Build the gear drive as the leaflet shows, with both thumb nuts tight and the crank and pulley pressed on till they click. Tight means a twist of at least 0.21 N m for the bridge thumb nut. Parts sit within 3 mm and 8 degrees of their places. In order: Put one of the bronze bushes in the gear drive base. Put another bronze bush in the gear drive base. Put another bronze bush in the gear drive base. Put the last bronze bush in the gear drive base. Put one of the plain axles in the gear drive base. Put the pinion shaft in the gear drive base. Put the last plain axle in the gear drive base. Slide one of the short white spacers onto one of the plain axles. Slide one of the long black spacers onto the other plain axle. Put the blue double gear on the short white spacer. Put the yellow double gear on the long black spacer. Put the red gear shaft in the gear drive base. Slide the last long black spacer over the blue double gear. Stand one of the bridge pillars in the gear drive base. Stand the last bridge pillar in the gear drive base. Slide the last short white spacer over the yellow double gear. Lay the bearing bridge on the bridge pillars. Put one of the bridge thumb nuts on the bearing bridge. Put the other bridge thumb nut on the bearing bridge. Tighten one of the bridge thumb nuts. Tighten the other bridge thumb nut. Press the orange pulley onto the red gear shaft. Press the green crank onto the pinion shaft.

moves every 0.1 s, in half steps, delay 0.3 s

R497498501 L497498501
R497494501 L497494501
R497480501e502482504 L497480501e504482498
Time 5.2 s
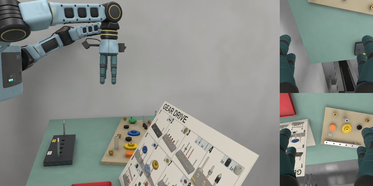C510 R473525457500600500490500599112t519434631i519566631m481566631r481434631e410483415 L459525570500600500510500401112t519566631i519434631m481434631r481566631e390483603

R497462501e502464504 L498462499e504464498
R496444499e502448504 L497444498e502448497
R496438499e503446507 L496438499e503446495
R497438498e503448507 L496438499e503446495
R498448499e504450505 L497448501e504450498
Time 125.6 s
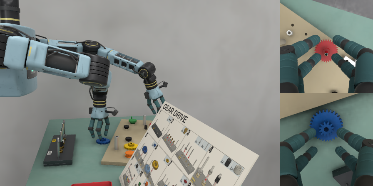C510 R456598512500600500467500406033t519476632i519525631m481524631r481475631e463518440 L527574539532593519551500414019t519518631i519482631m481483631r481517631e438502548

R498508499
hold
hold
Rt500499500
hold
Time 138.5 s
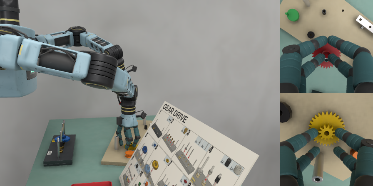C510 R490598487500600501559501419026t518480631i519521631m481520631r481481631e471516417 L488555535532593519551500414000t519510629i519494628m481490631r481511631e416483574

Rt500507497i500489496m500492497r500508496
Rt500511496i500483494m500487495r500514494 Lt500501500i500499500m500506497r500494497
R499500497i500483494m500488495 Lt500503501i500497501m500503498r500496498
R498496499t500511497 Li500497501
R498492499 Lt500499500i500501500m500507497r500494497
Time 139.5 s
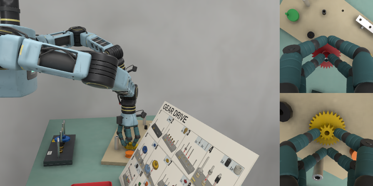C510 R490596487500600501559500419021t518483631i519519630m481507627r481495627e471515417 L488555535532593519551500414000t519508629i519495628m481491630r481510630e416483574

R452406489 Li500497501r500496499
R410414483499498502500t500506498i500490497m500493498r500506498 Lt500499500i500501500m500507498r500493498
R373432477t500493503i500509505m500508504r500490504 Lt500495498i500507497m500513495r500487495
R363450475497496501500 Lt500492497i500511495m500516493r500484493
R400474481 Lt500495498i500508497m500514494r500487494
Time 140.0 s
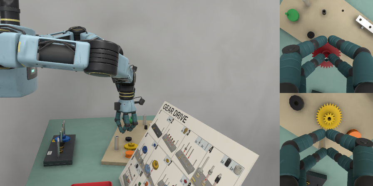C510 R488582486501600501559500419000t518492628i519506626m481507627r481495627e473507413 L488555535532593519551500414000t519510630i519493629m481490631r481511631e416483574

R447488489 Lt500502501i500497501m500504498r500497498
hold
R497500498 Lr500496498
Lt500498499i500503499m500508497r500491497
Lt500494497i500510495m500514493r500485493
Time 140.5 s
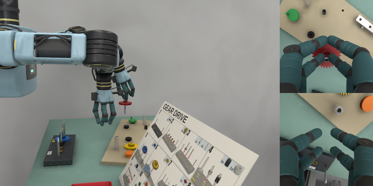C510 R466572482501600500560499420013t518485631i519515631m481515631r481485631e473501408 L488555535532593519551500414000t519509630i519494629m481490631r481511631e416483574

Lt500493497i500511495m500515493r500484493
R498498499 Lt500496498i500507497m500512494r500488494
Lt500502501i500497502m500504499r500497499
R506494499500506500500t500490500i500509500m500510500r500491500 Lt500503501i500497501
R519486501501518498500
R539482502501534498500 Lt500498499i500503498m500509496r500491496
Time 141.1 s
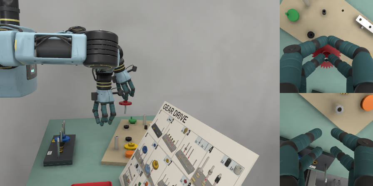C510 R466572482501600500560500420014t518485631i519515631m481515631r481485631e473501408 L488555535532593519551500414000t519508629i519496628m481491631r481510630e416483574

R562492505500554500500 Lt500493497i500509495m500514493r500485493
R580510506500570500500i500502500m500501500 Lt500492497i500511495m500516492r500484493
R589532507500580500500 Lt500495498i500507497m500513494r500487494
R589554507500578500500 Lt500503501i500497502m500503499r500496499
R579578508501572498500
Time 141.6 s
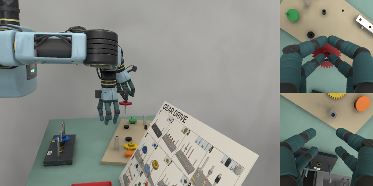C510 R472570483501600500546500411032t518476631i519524631m481524631r481476631e473500408 L488555535532593519551500414000t519508629i519495628m481491631r481510631e416483574

R564590505501558498500 Li500497501
R541588504502538497500 Lt500498499i500503498m500509496r500491496
R522570500502520497500 Lt500493497i500509495m500514493r500485493
R507542500 Lt500493497i500511495m500516492r500484492
Lt500495498i500507497m500513494r500487494
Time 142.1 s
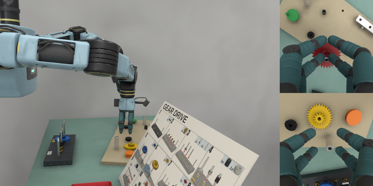C510 R490582485499600499493499400033t518475631i519525631m481524631r481476631e473508413 L488555535532593519551500414001t519510630i519493629m481490631r481511631e416483574

Lt500502502i500497502m500504499r500497499
Lt500503501
R497498498500500500500 Li500497501
Lt500497499i500503498m500509496r500491496
R496498499500498500500 Lt500493497i500510495m500515493r500485493
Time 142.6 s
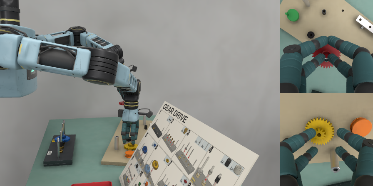C510 R493592485500600500484500401033t518475631i519525631m481524631r481476631e472513415 L488555535532593519551500414000t519508629i519495628m481491631r481510631e416483574

R493496503500490500500 Lt500493497i500510495m500516492r500484493
R489494505500480500500 Lt500496498i500507497m500513494r500487494
R486494510500470500500 Lt500503501i500497501m500504498r500497498
R482498512500466500500
R485502512500468500500 Li500497501
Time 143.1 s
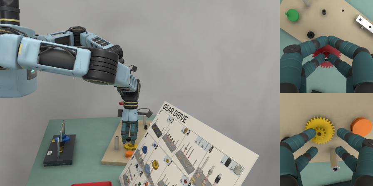C510 R493591485500600500487500401033t518475631i519525631m481524631r481476631e472512415 L488555535532593519551500414000t519508629i519496628m481491631r481510631e416483574

R487504508500476500500 Lt500498499i500503499m500508496r500491497
R492504504500486500500 Lt500493498i500509496m500514494r500485494
Lt500492497i500510495m500515493r500484493
Lt500495498i500507497m500513494r500487494
Lt500503501i500497501m500504499r500496499
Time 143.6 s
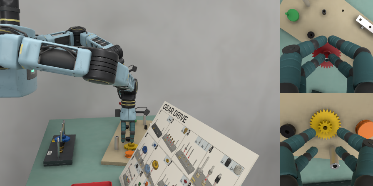C510 R490592488500600500508500400033t518475631i519525631m481524631r481476631e472512417 L488555535532593519551500414000t519509629i519494628m481491630r481511630e416483574

hold
R499500497
R499508497 Lt500498499i500503499m500509496r500491496
R499516497 Lt500493497i500509496m500514493r500485493
R497524498 Lt500493497i500510495m500516492r500484492
R497524498 Lt500495498i500507497m500513494r500487494
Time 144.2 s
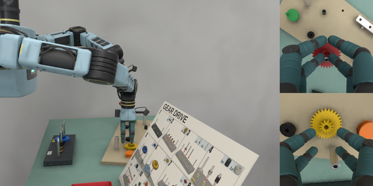C510 R490592488500600500510500400033t518475631i519525631m481524631r481476631e472513418 L488555535532593519551500414001t519510630i519493629m481490631r481511631e416483574

R499520497 Lt500502501i500497501m500504498r500496498
R499514497 Lt500503501
R498510499 Lr500496499
R498506499 Lt500498499i500503499m500508497r500491497
Lt500493497i500509496m500514494r500486494
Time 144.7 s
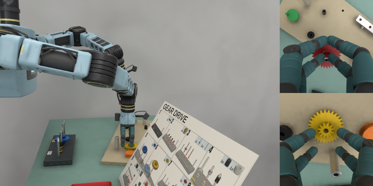C510 R490596488500600500510500400033t518475631i519525631m481524631r481476631e471515418 L488555535532593519551500414000t519508629i519495628m481491631r481510631e416483574

Lt500492497i500511495m500516493r500484493
Lt500496498i500507497m500513494r500487494
Lt500503501i500497501m500504498r500496498
hold
Rt500505500i500491500m500495500r500504500 Lm500504499
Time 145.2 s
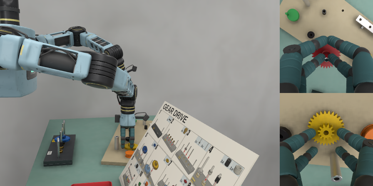C510 R490598488500600500510500400033t518475631i519525631m481524631r481476631e471516419 L488555535532593519551500414000t519507629i519496628m481491631r481510631e416483574

Ri500490500 Lt500498500i500503499m500509497r500491497
Rt500499500i500499500m500495500r500504500 Lt500493498i500509496m500514494r500486494
Rt500500499i500500499m500495500r500504500 Lt500493497i500510495m500516492r500484493
Rm500495500r500504500 Lt500495498i500507497m500513494r500487494
Rr500504500 Lt500502500i500497501m500504498r500496498
Rt500503500i500495499m500497499r500503499 Lt500503501
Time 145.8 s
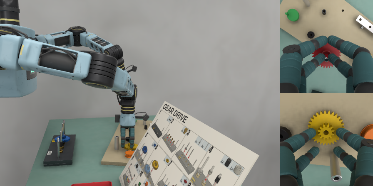C510 R490597488500600499510499400032t518475632i519524632m481520631r481479631e471516419 L488555535532593519551500414000t519508629i519495628m481491631r481510631e416483574

Rt500507498i500488497m500492496r500508497
Rt500511497i500482495m500487494r500513495 Lt500498500i500503499m500509497r500491497
Rm500488495 Lt500493497i500509495m500514493r500486493
Rm500493497 Lt500493497i500510495m500516493r500484493
Ri500482494m500497499 Lt500496498i500507497m500513494r500487494
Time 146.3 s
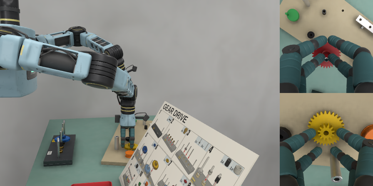C510 R490598488500600500510500400032t518476631i519524631m481514630r481485630e471516419 L488555535532593519551500414000t519510630i519493629m481490631r481511631e416483574

Lt500503501i500497502m500504499r500497499
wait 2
Lt500497499i500503498m500509496r500491496
Lt500493497i500509495m500514493r500485493
R497496498 Lt500492497i500511495m500516492r500484493
R497494498 Lt500496498i500507497m500513494r500487494
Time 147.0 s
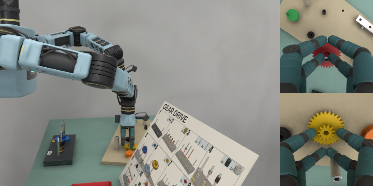C510 R490598488500600500510500400032t518476631i519524631m481506627r481493627e471516419 L488555535532593519551500414001t519510630i519493629m481490631r481511631e416483574

R498490499 Lt500503501i500497502m500503499r500496499
R499482497 Li500497501
R498466499
R497448498 Lt500498499i500503498m500509496r500491496
R495424497 Lt500493497i500509495m500515493r500486493
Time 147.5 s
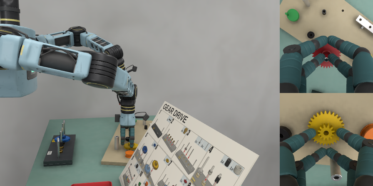C510 R490597488500600500510500400032t519476631i519524631m481506627r481493627e471515418 L488555535532593519551500414000t519509629i519494629m481490631r481510631e416483574

R479410495500502500500 Lt500493497i500510495m500516492r500484492
R439408490500508500500t500508498i500488497m500493498r500506498 Lt500495498i500507497m500513494r500487494
R398418487500514500500t500505499r500507498e506450470 Lt500502502i500497502m500504499r500497499
R384440482499516502500t500496503i500510505m500509504r500492504 Lt500503502
R420468487499512502500t500497502i500505503m500503501r500498501 Lt500502500m500504498
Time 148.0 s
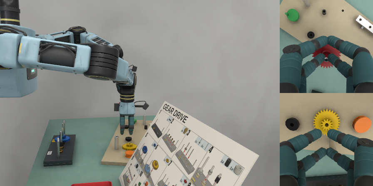C510 R489585488500600500509500400008t518485628i519509626m481506627r481493627e472509415 L488555535532593519551500414000t519508629i519496628m481491631r481510630e416483574

Rt500497503i500509504m500509503r500493503 Lt500498499i500502499m500508497r500493497
R491498496 Lt500494497i500508496m500513494r500487494
Rm500505502 Lt500492497i500511495m500516493r500484493
Lm500515492
Lt500501501i500499501m500505498r500495498
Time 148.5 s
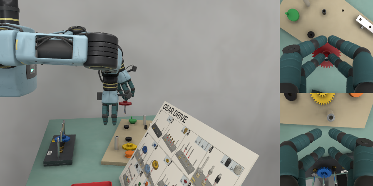C510 R472574486501600500501500400011t518485631i519512630m481512630r481488630e473502411 L488555535532593519551500414000t519509629i519494629m481490631r481510631e416483574

R501496498t500493500i500507500m500507500r500492500 Lt500503501i500497501m500504498r500497498
R516490498500504500500t500490500i500510500m500510500r500490500 Lm500504498
R534486496500510500500t500492500m500508500 Lt500499499i500501499m500507497r500493497
R559498494500516500500 Lt500494497i500508496m500513494r500486494
R577516494500520500500 Lt500493497i500511495m500515493r500484493
